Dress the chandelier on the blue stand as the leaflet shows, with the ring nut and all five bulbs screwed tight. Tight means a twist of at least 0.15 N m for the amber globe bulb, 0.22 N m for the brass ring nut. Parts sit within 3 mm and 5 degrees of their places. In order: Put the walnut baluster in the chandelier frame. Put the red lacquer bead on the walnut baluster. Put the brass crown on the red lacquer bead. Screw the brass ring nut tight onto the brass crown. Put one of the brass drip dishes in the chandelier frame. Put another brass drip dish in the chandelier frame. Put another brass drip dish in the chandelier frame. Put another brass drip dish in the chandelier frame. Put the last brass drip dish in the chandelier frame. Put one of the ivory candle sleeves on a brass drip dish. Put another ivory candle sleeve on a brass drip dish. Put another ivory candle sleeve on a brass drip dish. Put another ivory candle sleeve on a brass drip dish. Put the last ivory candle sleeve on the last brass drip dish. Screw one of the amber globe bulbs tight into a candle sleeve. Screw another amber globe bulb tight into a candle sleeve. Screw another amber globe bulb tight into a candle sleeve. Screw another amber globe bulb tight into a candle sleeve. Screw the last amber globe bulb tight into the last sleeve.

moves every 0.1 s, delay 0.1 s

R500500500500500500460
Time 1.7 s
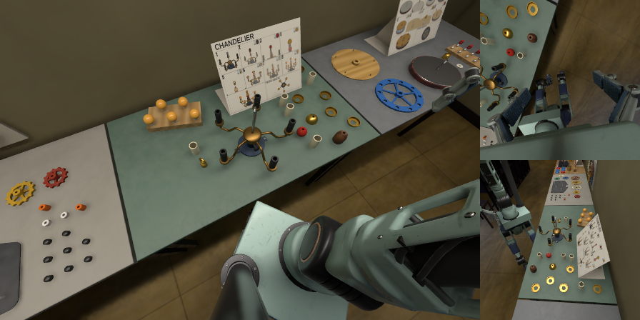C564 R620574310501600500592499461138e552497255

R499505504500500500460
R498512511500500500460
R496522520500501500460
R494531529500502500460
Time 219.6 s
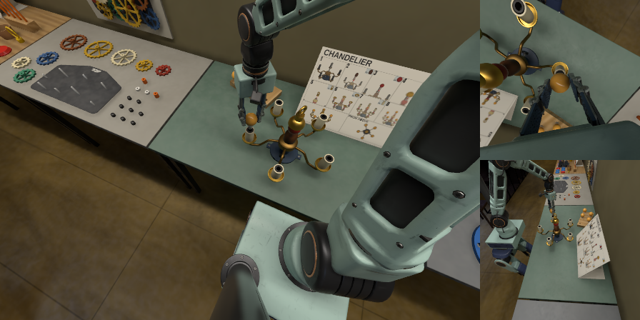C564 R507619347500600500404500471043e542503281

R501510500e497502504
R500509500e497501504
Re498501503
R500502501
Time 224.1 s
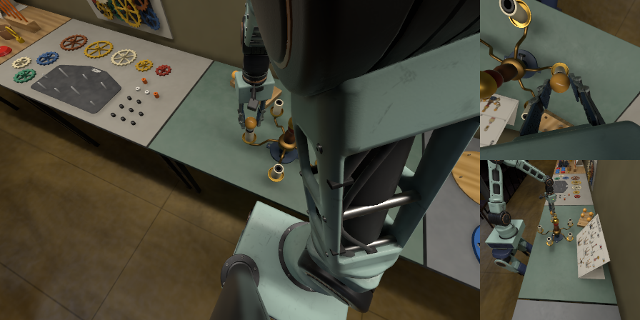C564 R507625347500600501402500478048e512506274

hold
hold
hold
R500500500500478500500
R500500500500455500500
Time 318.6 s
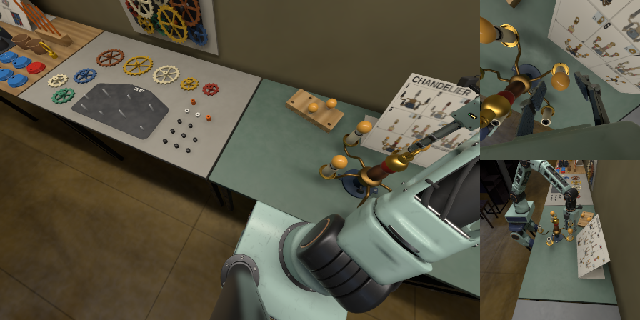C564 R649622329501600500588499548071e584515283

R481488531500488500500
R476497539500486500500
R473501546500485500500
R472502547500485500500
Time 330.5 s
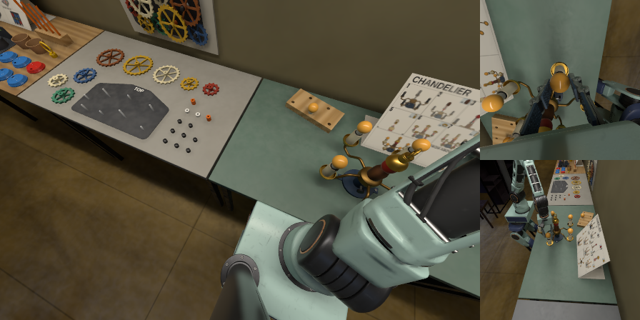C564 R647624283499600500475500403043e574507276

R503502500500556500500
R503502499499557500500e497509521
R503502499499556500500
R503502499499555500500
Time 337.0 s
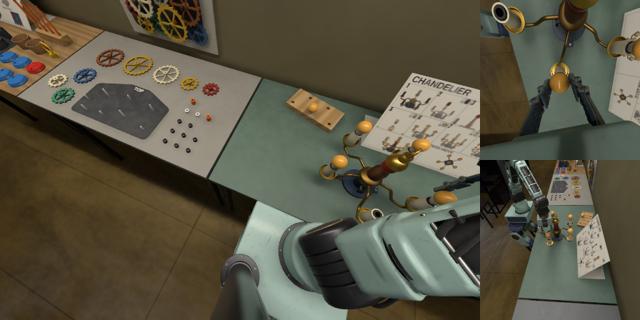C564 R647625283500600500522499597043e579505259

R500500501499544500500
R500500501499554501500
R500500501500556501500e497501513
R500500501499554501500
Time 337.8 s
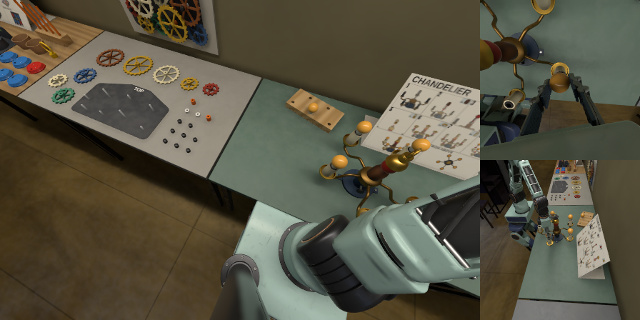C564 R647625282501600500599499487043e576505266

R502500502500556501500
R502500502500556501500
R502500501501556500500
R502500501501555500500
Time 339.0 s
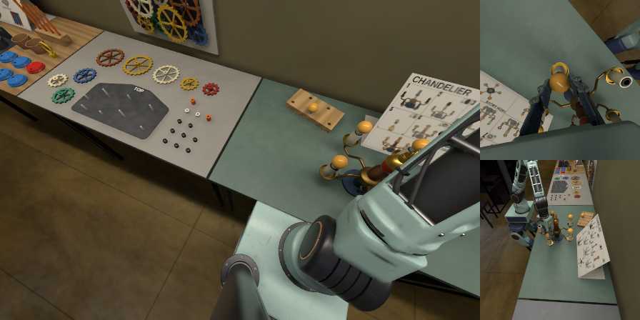C564 R647625283500600501412500452043e572509282

R502500499499556500500
R501500499499555500500e496513525
R501500498499555501500
R501500499499555501500
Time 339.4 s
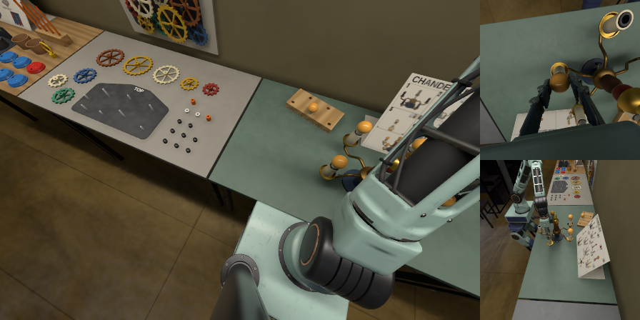C564 R647626283500600501406500534043e570513291

R500500499499556501500
R500500499500556501500
R500500499500556500500
R500500499500555500500
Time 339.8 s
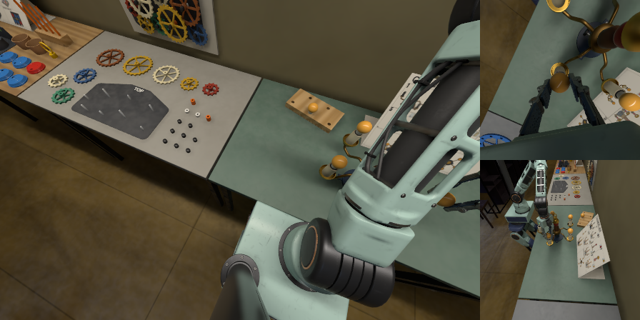C564 R647626283500600500462500593043e569520301

R500500500500552501500
R500500500500532501500
R500500501500511500500
hold
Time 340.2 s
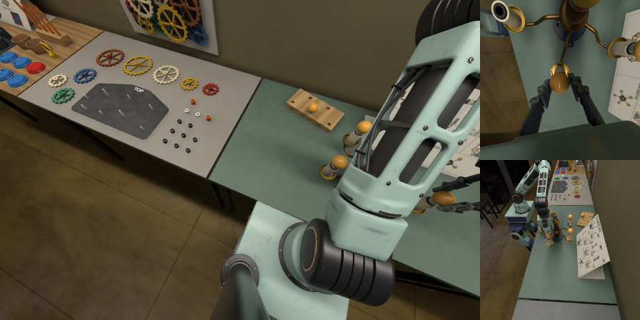C564 R647626283500600500521500598043e568527308

hold
R500500501500499500513
hold
hold
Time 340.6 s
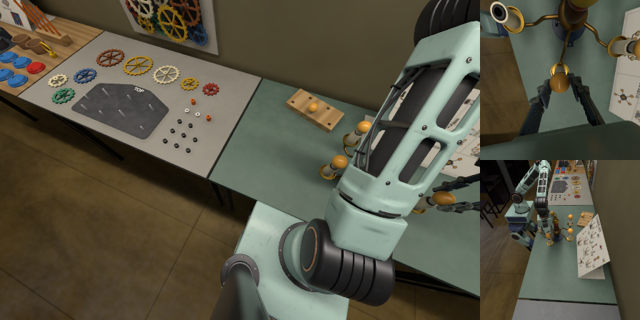C564 R647626283500600500522500598043e568527309

hold
R500500499500496500500e500501501
R500500499500477500500
R500500500500456500500
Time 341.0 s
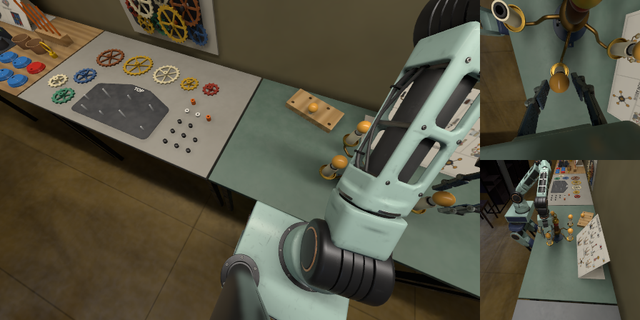C564 R647626283500600500514500599056e568527309

R500500499500447500500
R500500500500445500500
R500500500500445500500
R500499500501445500500
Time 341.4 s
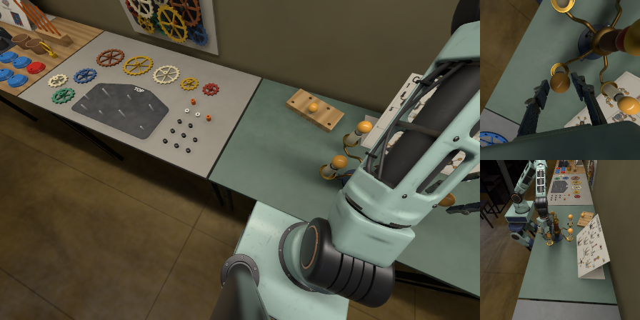C564 R647626283500600500440500580056e569520301

R499500500501445500500
R499500500500445499500
R500500500500444499500
R500499500500444500500
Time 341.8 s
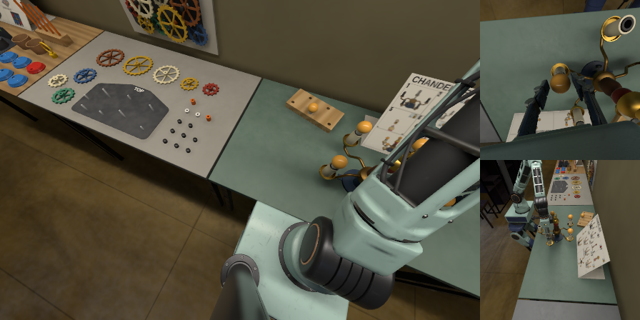C564 R647626283500600500400500508056e571513291

R500500500500445500500e504493483
R500500500501445500500
R500500500501444500500
R501499500500445500500
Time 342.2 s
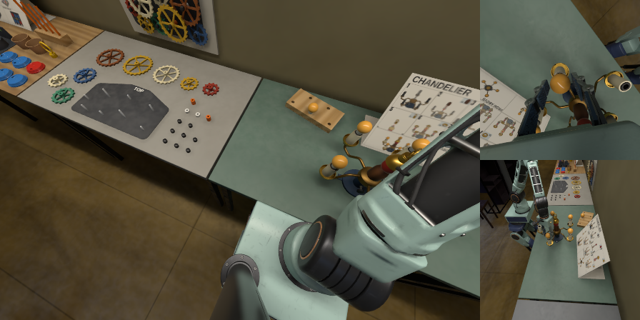C564 R647626283500600500427500432056e572509282

R500500500500445500500
R500500500500445500500
R500500499501444500500
R500500500501445500500
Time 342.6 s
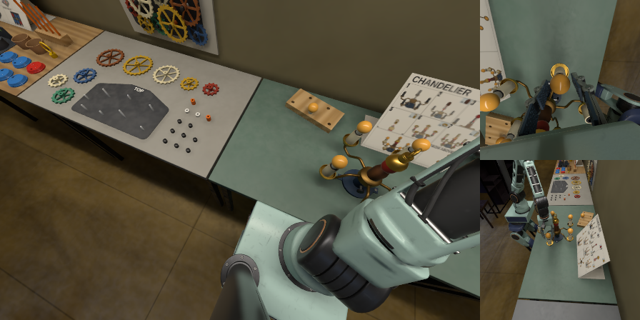C564 R647626283500600500502500400056e574507276

R500500500500445500500
R500500500500444500500
R500500500500444500500
R500500500501445500500
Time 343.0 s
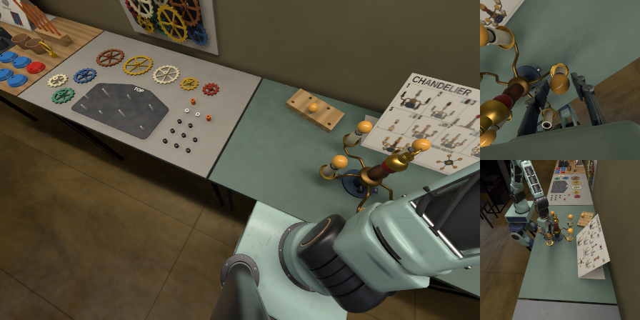C564 R647626283500600500576500435056e576506270

R500500500501445500500
R500500500500445499500
R500500500500445499500
R500500500500446500500e502499494
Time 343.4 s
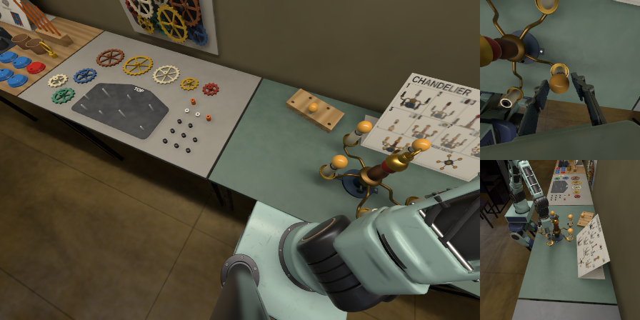C564 R647626283500600500599500513056e577505265

R500500500500445500500
R500500501500445500500
R500500500501445500500
R500500499501448500500
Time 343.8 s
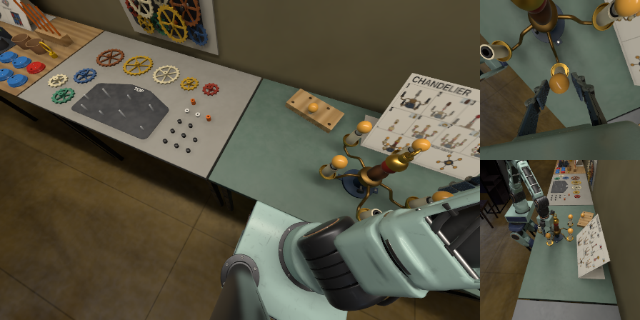C564 R647626283500600500557500582056e579505262

R500500500500469500500
R500500500500489500500
R500500501500498500500
R500500500
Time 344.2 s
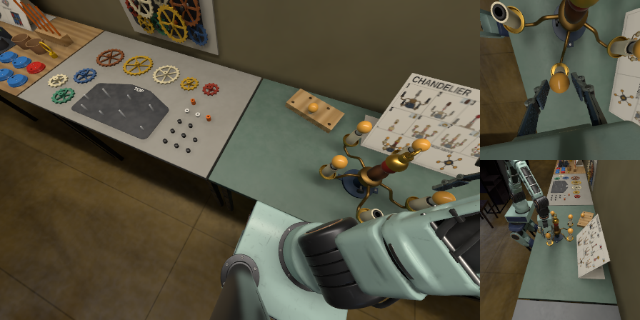C564 R647626283500600500521500598056e579505259

R500500500500500500483
hold
hold
hold
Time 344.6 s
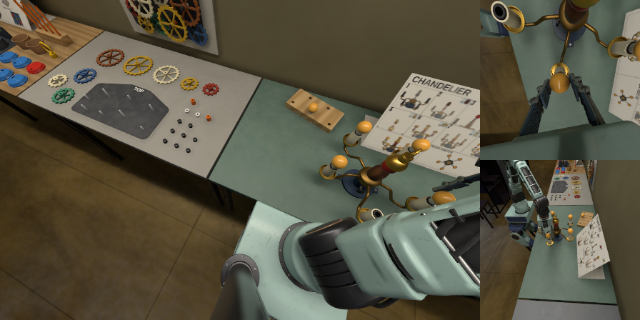C564 R647626283500600500521500598043e579505259

hold
hold
R500500500500504500494
R500500500500524500500
R500500500500544500500
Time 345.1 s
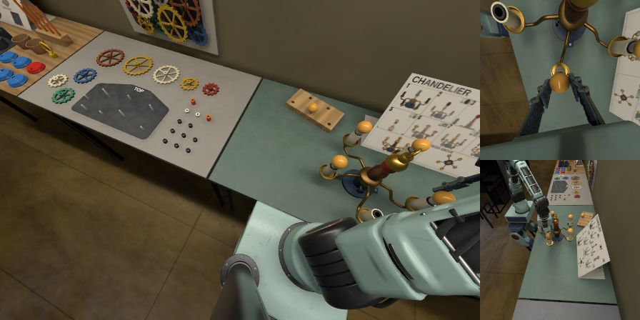C564 R647626283500600500523500597043e579505259

R500500501500553500500
R500500501500555500500
R500500501500556500500
R501500501500555501500
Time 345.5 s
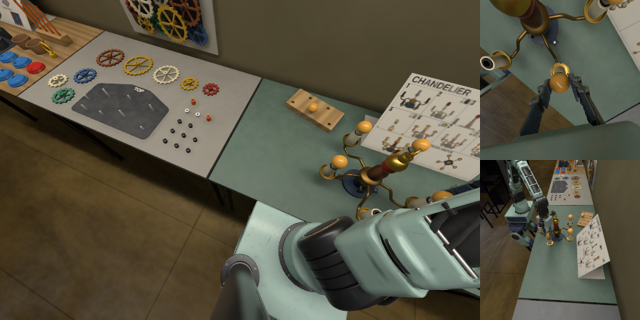C564 R647626283500600500583500556043e578505263

R501500501500555501500
R501500502500556501500
R501500502500555501500e497503515
R502500502500555501500
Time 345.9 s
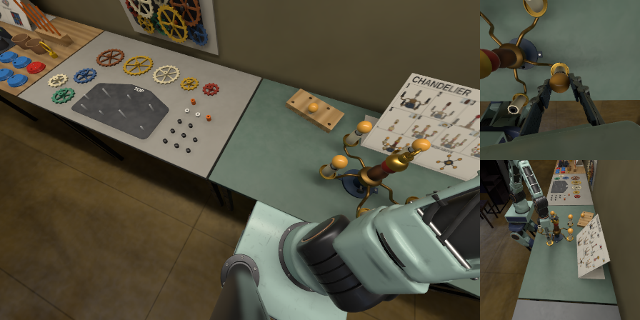C564 R647626282501600500597500476043e577505266

R502500502500555501500
R502500501500556501500
R502500501500555500500
R503500501500556500500
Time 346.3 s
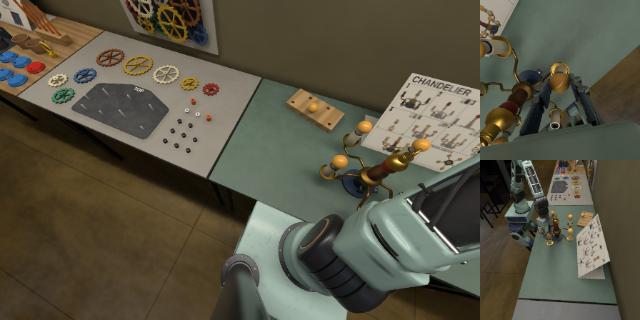C564 R647626283500600500547500412043e575506272

R503500501500556500500
R503500500500556499500
R503500500500556499500
R503500500499555499500
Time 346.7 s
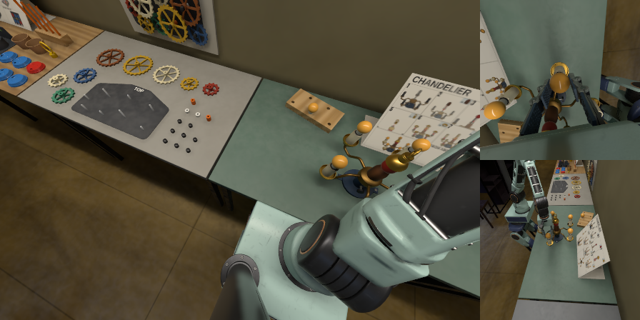C564 R646626283499600500466500406043e574508278

R502500499499555500500
R502500499500556500500e496509521
R502500499499556500500
R502500499499555500500
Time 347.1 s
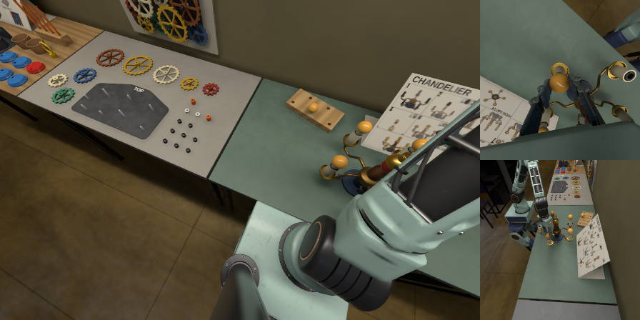C564 R647626283500600501412500453043e572510285

R501500499499555500500
R501500499499555501500
R501500499499555501500
R501500499500556501500
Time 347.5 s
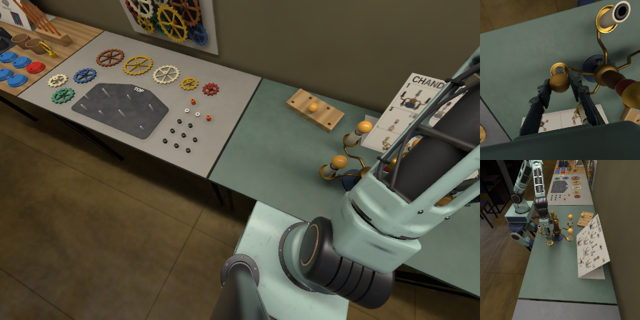C564 R647626283500600500410500543043e570515294

R500500499500556500500
R500500499500556500500
R500500499500555501500
R500500500500553501500e500521522
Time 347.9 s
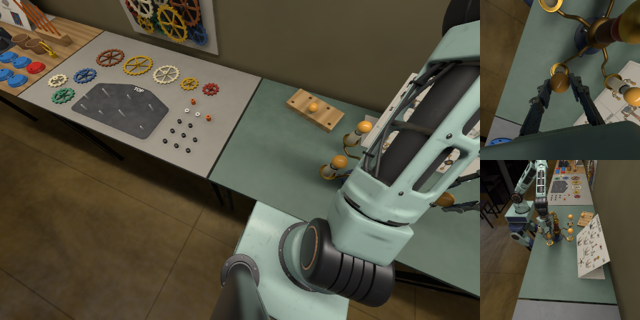C564 R647626283501600500462500592043e568522303

R500500500500534500500
R499500500500513500500
R499500501
hold
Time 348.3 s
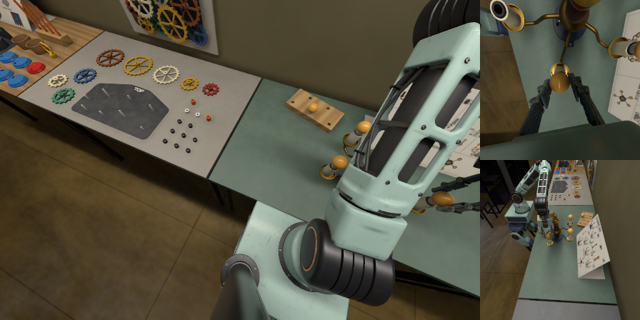C564 R647627283500600500520500598043e568528309

hold
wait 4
R499500501500501500527
hold
hold
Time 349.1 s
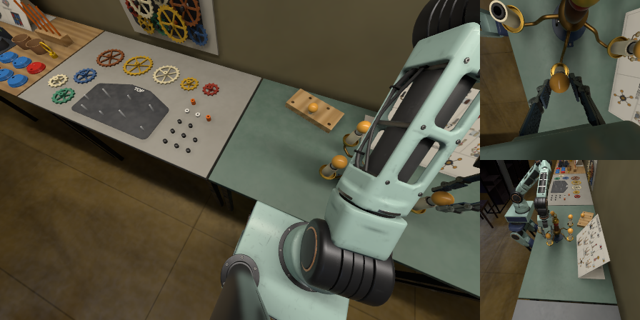C564 R647627283500600501521499598049e568528309

hold
hold
hold
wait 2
R501500499500478500486
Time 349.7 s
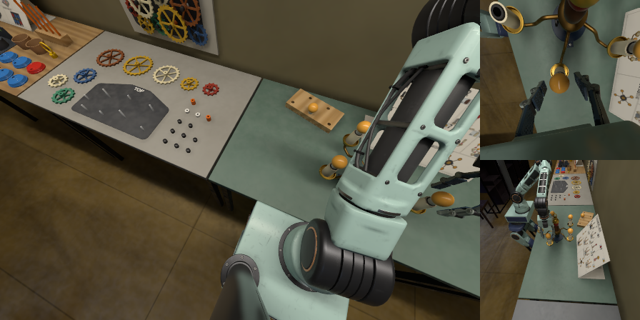C564 R647627283500600500522500598070e568528309

R501500499500456500500
R501500499500449500500
R501500500500452499500
R500500500500469499500
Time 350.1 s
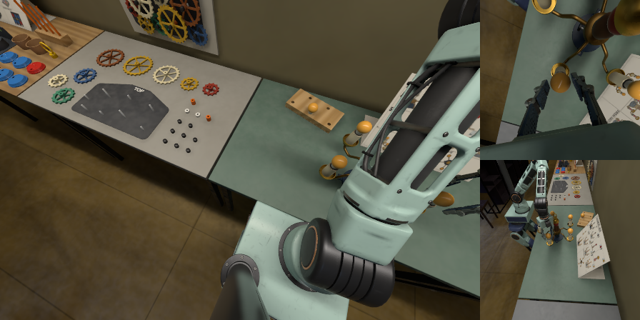C564 R647627283500600500462500592056e569523304

hold
R500500500
hold
R500500500500500500483
hold
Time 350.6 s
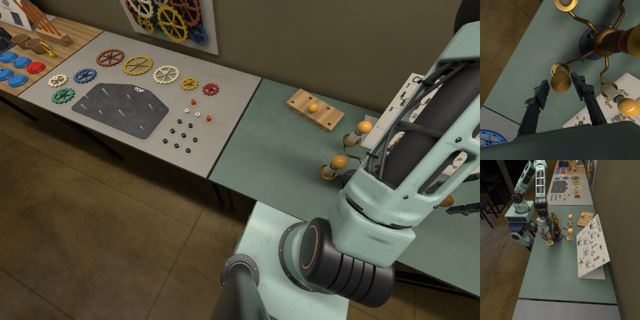C564 R647627282500600500446500584056e569520300

hold
hold
hold
hold
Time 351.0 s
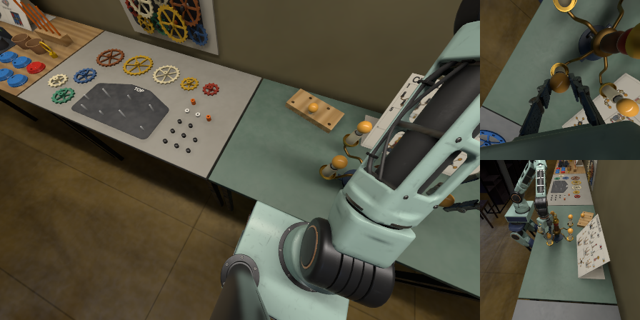C564 R647627283500600500446500584043e569520300

R501500498500504500495
R501500498500522500500
R501500498500543500504
R502500499499553500504e499521523
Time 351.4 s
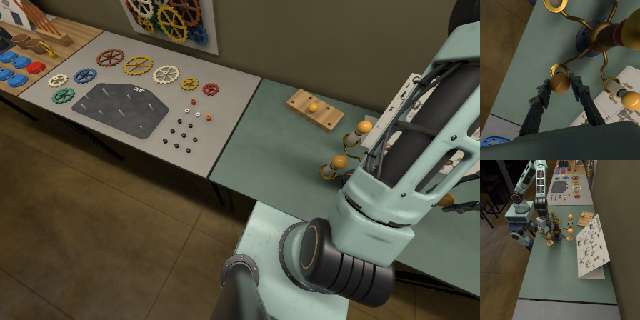C564 R647627283500600501464499593044e569521301

R502500499499551500500
R502500499499534500500
R501500499500514500500
hold
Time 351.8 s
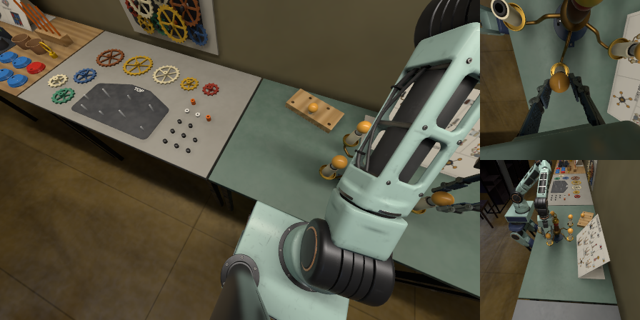C564 R647627283500600500519500598043e569528309

R500500499500502500504
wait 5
R500500499500501500527
hold
hold
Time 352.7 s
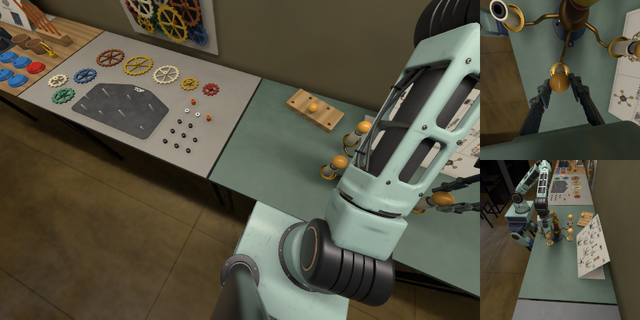C564 R647627282500600500520500598044e569528309

R500500501500501500500
hold
hold
hold
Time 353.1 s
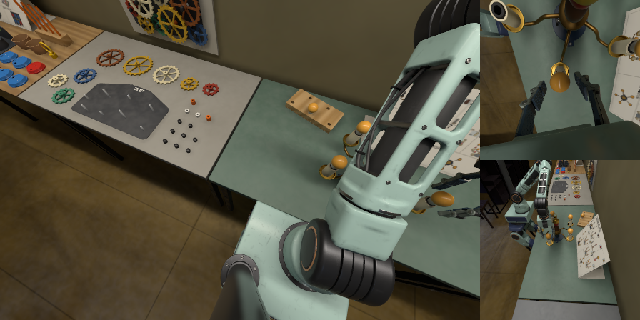C564 R647627282500600500521500598070e569528309

hold
R500500500500478500500
R500500500500455500500
R500500500500447500500
R500500500500446499500
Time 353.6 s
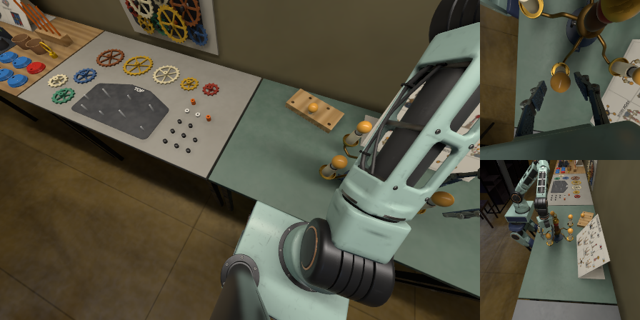C564 R647627282500600500489500599070e569525306

R500500500501446499500
R499499500500447500500e502486481
R500500500500446500500
R500500501500447500500
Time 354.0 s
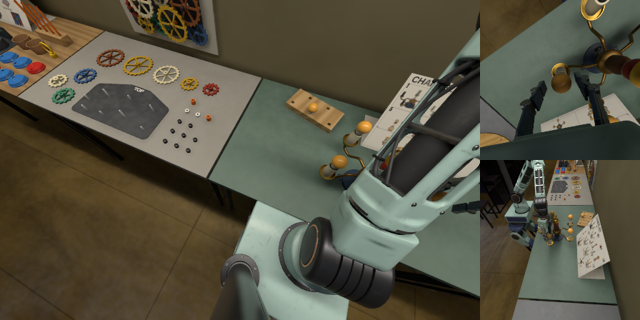C564 R647627283500600500414500551070e570517296

R500500500500447500500
R500500500500446500500
R500500500501447500500
R500499500501447500500
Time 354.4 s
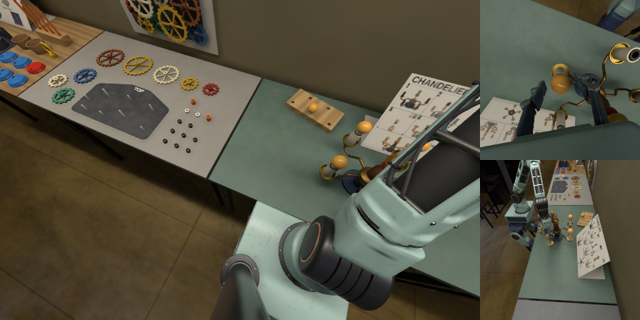C564 R647627283500600500404500472070e572512287

R499499500500446500500
R500500500500446500500
R500500500500447500500
R500500500501446500500
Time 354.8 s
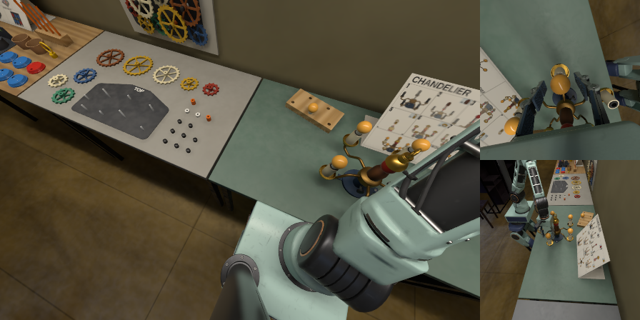C564 R647627282500600500454500411070e574509280

R499500500501446500500
R500500499500447500500e502498490
R500500500500447500500
R500500500500447500500
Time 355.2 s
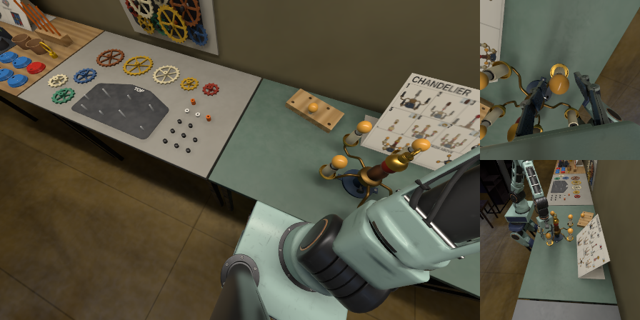C564 R647627282500600500523500403070e575507274

R500500500501446500500
R500500500501446500500
R500500500500446500500
R500500500500448500500
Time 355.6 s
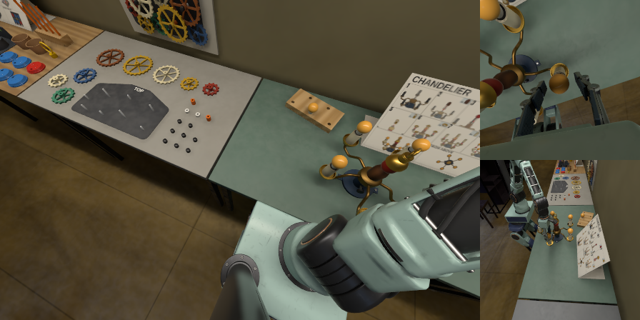C564 R647626283500600500591500459070e577506268

R500500500500457500500
R500500500501470500500
R500500500501484500500
R500500499500495499500
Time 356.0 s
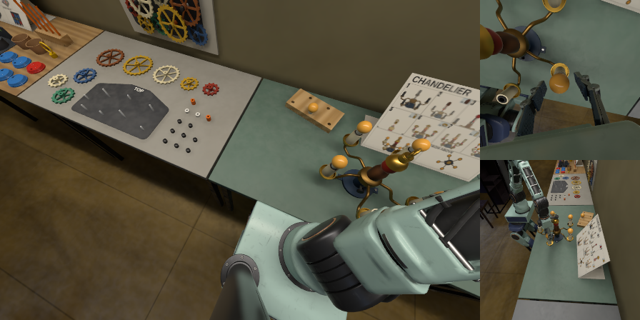C564 R647627282500600500599500515070e578505265

hold
hold
R500490500500498501500
R500479501500495501500
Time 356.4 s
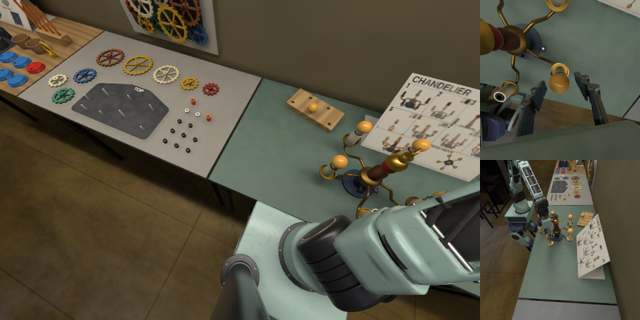C564 R647626282500600500599500517070e578505264

R500465504500492500500
R499456509500489500500
R497454519500487500500
R496458530500486500500
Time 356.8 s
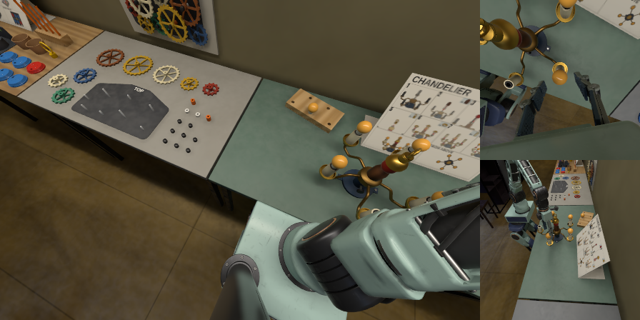C564 R647610285500600500595500530070e572502261

R495469542500486500500
R494481550500486501500
R492493555500486501500
R492501556500486500500
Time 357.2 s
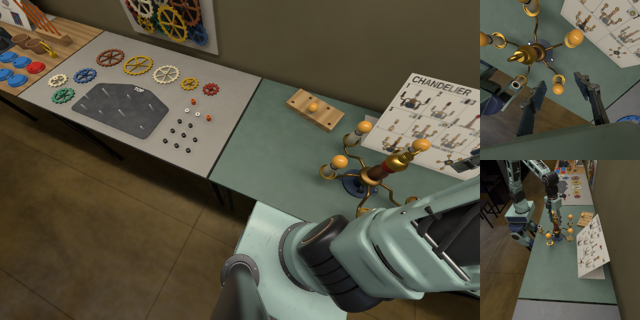C564 R644598304500600500587500550070e569502263

R491505554500486500500
R490506554501486500500
R487507553501487500500
R483507553501487500500
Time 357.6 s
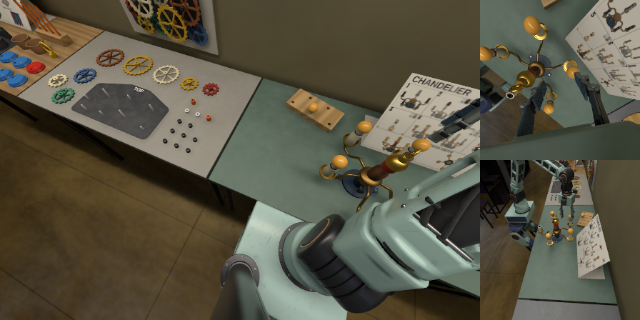C564 R639600328500600500574500567070e573506273

R479507552501486500500
R476507550501486500500
R473507548500486500500
R470506545501486500500
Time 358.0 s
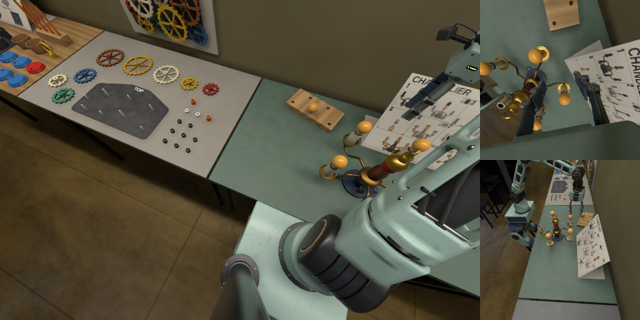C564 R629603350500600500559501581070e575511283

R465506544501486500500e491508521
R463506540501487500500
R460507539501486500500
R459507537501486500500
